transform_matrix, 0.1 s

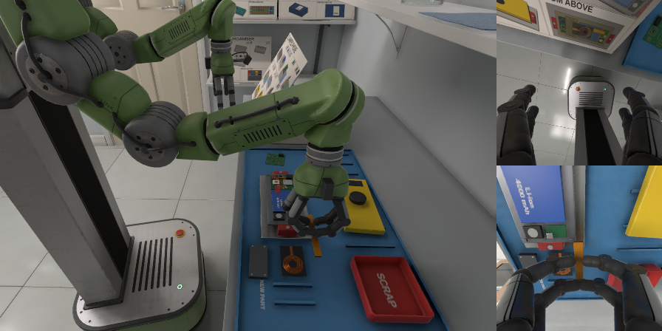R 480 -386 56, -5 -20 -98, 98 -21 0, 6, tips 18 -11 131, 18 11 131, -18 5 129, -18 -5 129. L 372 122 125, 0 0 -100, 0 -100 0, 126, tips 18 74 147, 18 -74 147, -18 -74 147, -18 74 147. Base. Camera 288 -692 465, 16 79 -59, 98 -20 0
right matrix: 0.207 0.977 -0.047 0.480 0.957 -0.213 -0.199 -0.386 -0.205 -0.004 -0.979 0.056; gripper: 0.006; thumb: 0.018 -0.011 0.131; index: 0.018 0.011 0.131; middle: -0.018 0.005 0.129; ring: -0.018 -0.005 0.129
left matrix: 1.000 0.000 -0.001 0.372 0.000 -1.000 0.001 0.122 -0.001 -0.001 -1.000 0.125; gripper: 0.126; thumb: 0.018 0.074 0.147; index: 0.018 -0.074 0.147; middle: -0.018 -0.074 0.147; ring: -0.018 0.074 0.147
base: 0.000 0.000 0.000

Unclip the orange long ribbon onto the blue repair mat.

right matrix: 0.208 0.977 -0.043 0.482 0.955 -0.212 -0.206 -0.422 -0.210 0.001 -0.978 0.035; gripper: 0.000; thumb: 0.018 0.002 0.122; index: 0.018 -0.009 0.117; middle: -0.018 -0.010 0.118; ring: -0.018 0.009 0.119
left matrix: 1.000 0.000 -0.001 0.372 0.000 -1.000 0.001 0.121 -0.001 -0.001 -1.000 0.125
